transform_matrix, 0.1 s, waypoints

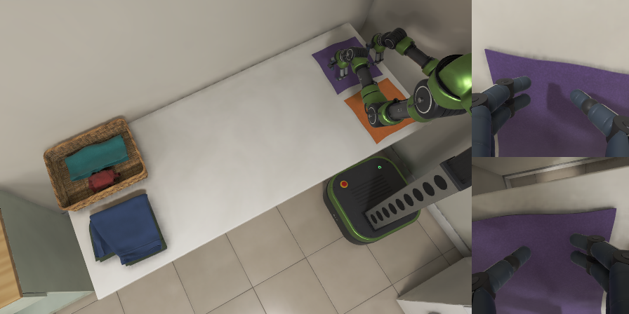R 609 -129 53, 0 0 -100, -100 3 0, 45, tips 0 -32 146, 12 31 147, -12 31 146. L 608 86 53, 0 0 -100, 100 4 0, 46, tips 0 32 145, 12 -31 146, -12 -31 146. Base. Camera -144 961 1560, 34 -12 -93, -42 -91 -3
right matrix: -0.033 -0.999 0.000 0.609 -0.999 0.033 0.000 -0.129 0.000 0.000 -1.000 0.053; gripper: 0.045; thumb: 0.000 -0.032 0.146; index: 0.012 0.031 0.147; middle: -0.012 0.031 0.146
left matrix: -0.035 0.999 -0.004 0.608 0.999 0.035 0.001 0.086 0.001 -0.004 -1.000 0.053; gripper: 0.046; thumb: 0.000 0.032 0.145; index: 0.012 -0.031 0.146; middle: -0.012 -0.031 0.146
base: 0.000 0.000 0.000

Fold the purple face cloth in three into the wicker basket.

right matrix: -0.034 -0.999 0.006 0.608 -0.999 0.034 0.000 -0.129 0.000 -0.006 -1.000 0.027; gripper: 0.046; thumb: 0.000 -0.032 0.145; index: 0.012 0.031 0.146
left matrix: -0.035 0.999 0.001 0.608 0.999 0.035 -0.001 0.086 -0.001 0.001 -1.000 0.028; gripper: 0.045
